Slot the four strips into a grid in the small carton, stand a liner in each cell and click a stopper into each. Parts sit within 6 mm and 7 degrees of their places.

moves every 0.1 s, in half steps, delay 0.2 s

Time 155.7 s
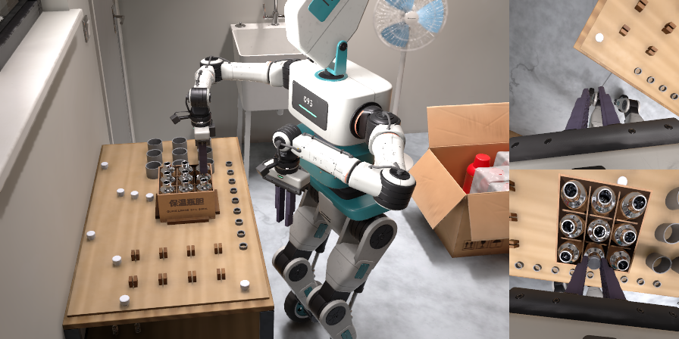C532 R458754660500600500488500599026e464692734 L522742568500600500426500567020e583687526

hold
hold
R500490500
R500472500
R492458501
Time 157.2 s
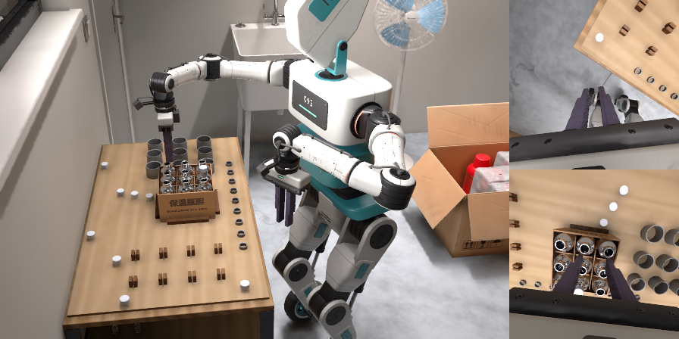C532 R424743664501600500488500599049e462687727 L522742568500600500426500567020e583686526

R450584506
R468590504
R478590503
R484576500
R490554499
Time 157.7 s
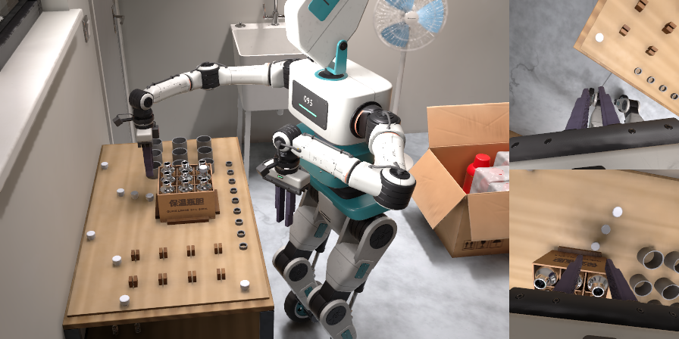C532 R410763666501600500488500599049e461696720 L522742568500600500426500567020e583687526

R494530499
R498512500
hold
hold
hold
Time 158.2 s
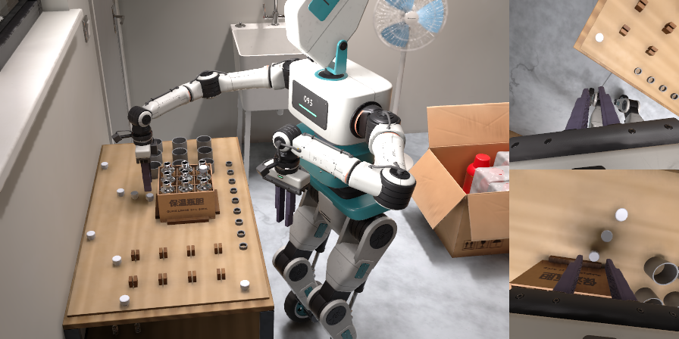C532 R408773666500600500488500599049e461700718 L522742568500600500426500567020e583687526

R500514500
R500530500e499508494
R502542500e501512496
R500546502e501514494
R500542502e501516492
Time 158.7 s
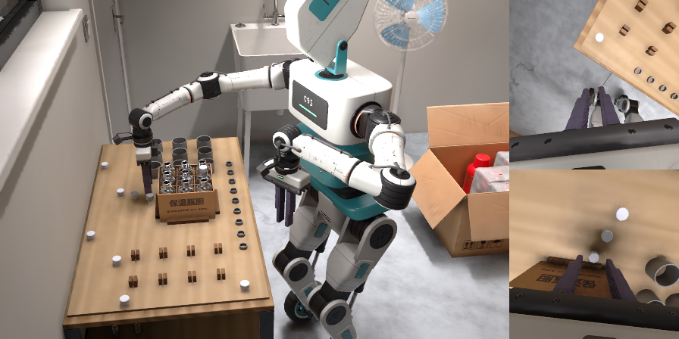C532 R408778666500600500488500599049e462702718 L522742568500600500426500567020e583687526

R500530500
R500516500
hold
hold
hold
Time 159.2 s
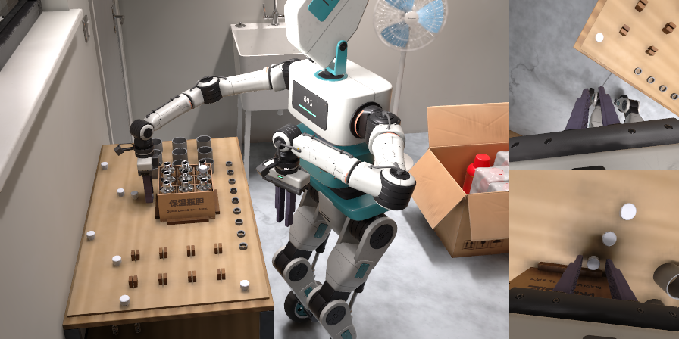C532 R408786666500600500488500599049e462704717 L522742568500600500426500567020e583687526

R500500498500500500460
R500500498500500500460
R502498500500500500460
hold
R500500500500500500462
hold
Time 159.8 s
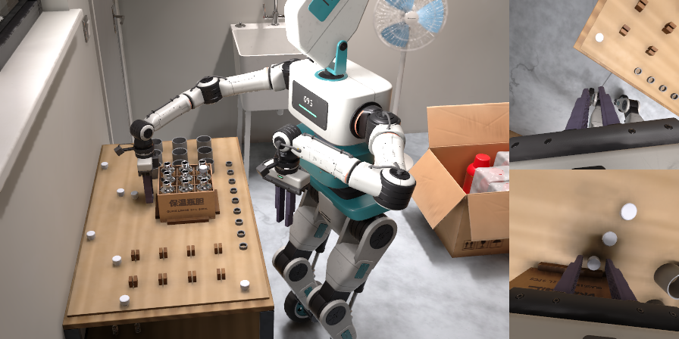C532 R408786666500600500488500599028e462704717 L522742568500600500426500567020e583687526

R500490500
R500472500
R500450500
R500430500
R500414500
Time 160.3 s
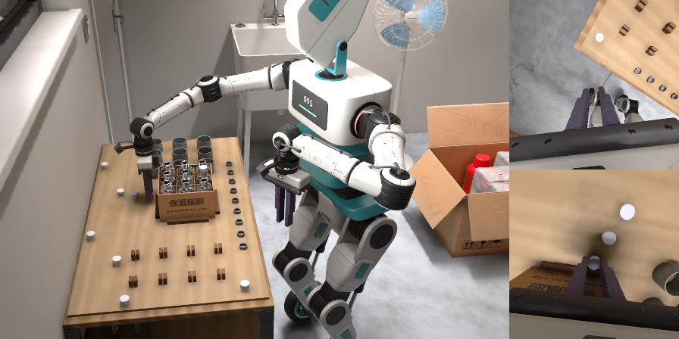C532 R408780666500600500488500599025e462702718 L522742568500600500426500567020e583687526

R500406500
R502402500
R508402497e496454501
R523408491e499456506
R546422482e499468510
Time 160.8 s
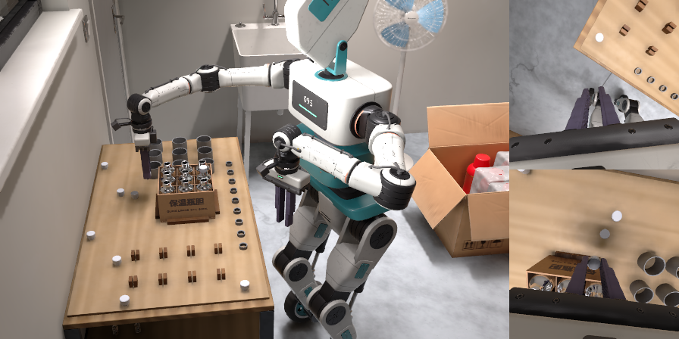C532 R409754665500600500488500599025e461691720 L522742568500600500426500567020e583687526

R565446474e502478512
R581472468
R590488464
R594496460
R596504460
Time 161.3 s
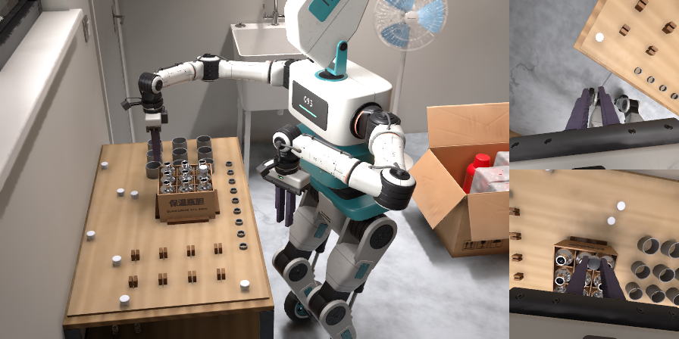C532 R427741658499600500488500599025e461686724 L522742568500600500426500567020e583687526

R594508460
R590510462
R586514465
R571514471
R548512480
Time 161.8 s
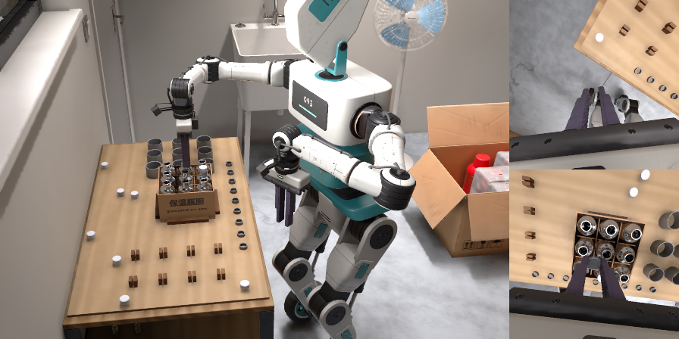C532 R450743648499600500488500599025e461688721 L522742568500600500426500567020e583687526

R527508489e499498492
R511504495
hold
hold
hold
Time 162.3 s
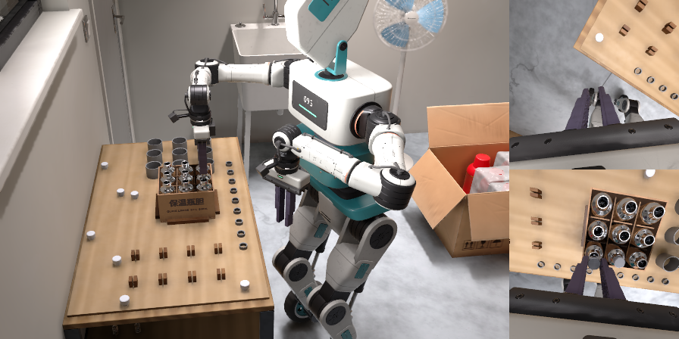C532 R459745644500600500488500599025e461689719 L522742568500600500426500567020e583687526

R500512500
R500524500
R500530500
R500532500
R502532502
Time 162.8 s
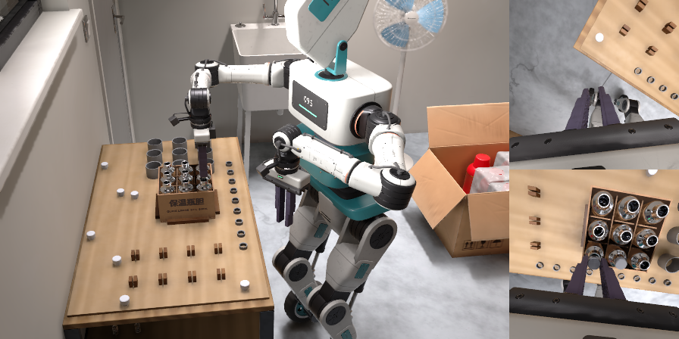C532 R459750644500600500488500599025e461691719 L522742568500600500426500567020e583687526

R502532502502500498500
R500528500
R502536504503500496500
R502538504
R502534504
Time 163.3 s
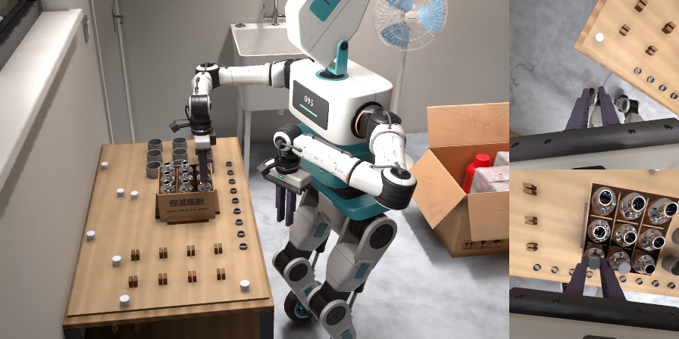C532 R460753644501600500488500599025e461693719 L522742569500600500426500567020e583687526

R501524504502500500500
R501516504500500500500
R500508502
R500502502500500500500
R500502500
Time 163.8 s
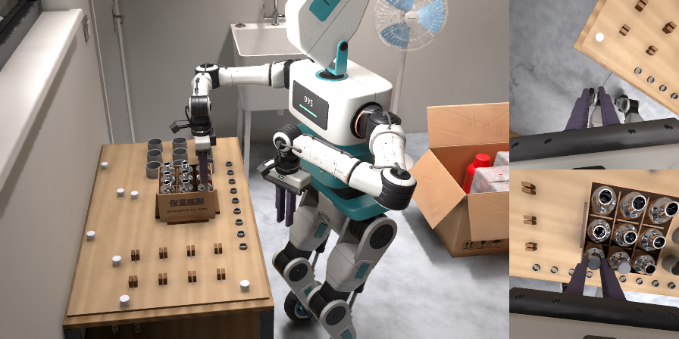C532 R460754644501600500488500599025e461693719 L522743568500600500426500567020e583687526

hold
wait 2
R498502500500500500523
hold
hold
R500500500
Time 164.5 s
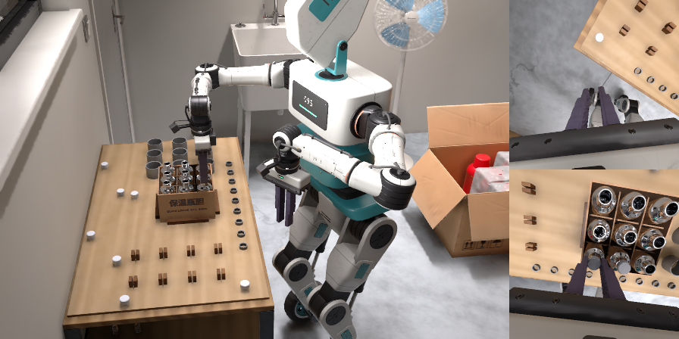C532 R460754644501600500488500599040e461693719 L522742568500600500426500567020e583687526

hold
hold
R500494500
R500482500
R500470500
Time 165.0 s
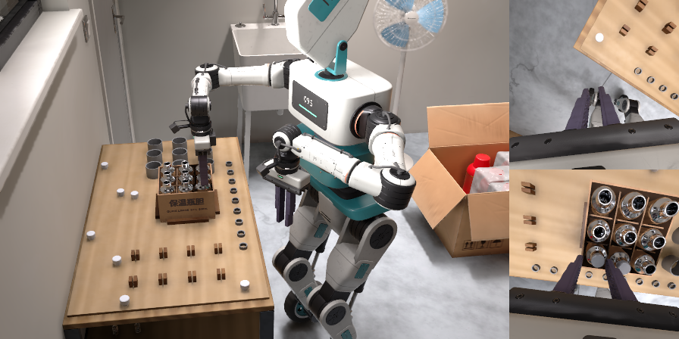C532 R460753644501600500488500599048e461693719 L522742568500600500426500567020e583687526

R500460500
R500460500
R500470500e498478498
R500482500
hold
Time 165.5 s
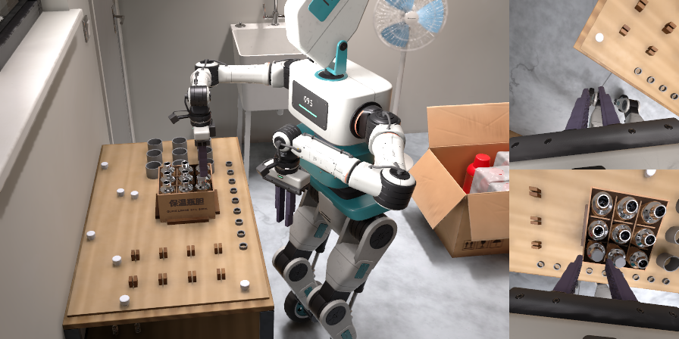C532 R460744644500600500488500599048e460688718 L522742568500600500426500567020e583687526

hold
hold
B500500503
B500500511
B500500523
R502500498 B500500536
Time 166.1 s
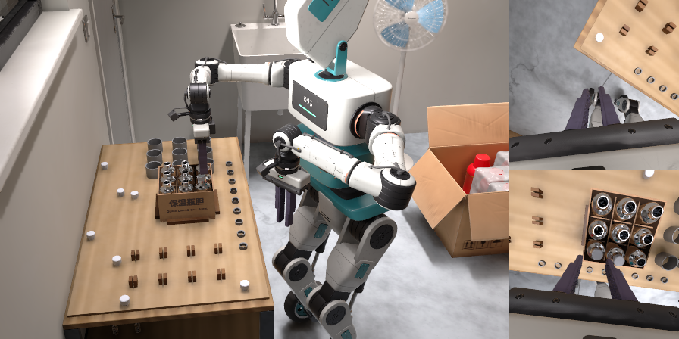C532 R460743644501600500488500599048e460688717 L523742568500600500426500567020e585687526

L502500498 B500500547
B500500556
R500500498 L502500500 B500500564
B500500570
B500500574
